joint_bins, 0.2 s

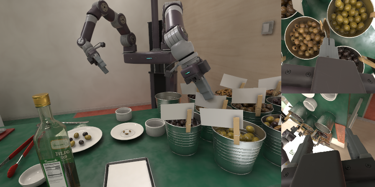R joints 3 33 22 96 62 56 -14, 456 -45 270, -3 73 -68, -61 -55 -57, 72. L joints 29 67 6 51 144 -55 -100, 518 560 201, -13 47 -87, 99 0 -15, 1. Torso joints 769. Camera 1052 690 376, -75 -60 -29, -61 79 -7

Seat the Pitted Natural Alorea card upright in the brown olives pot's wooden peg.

128 128 128 128 128 128 128 197 128 128 128 128 128 127 127 1 128
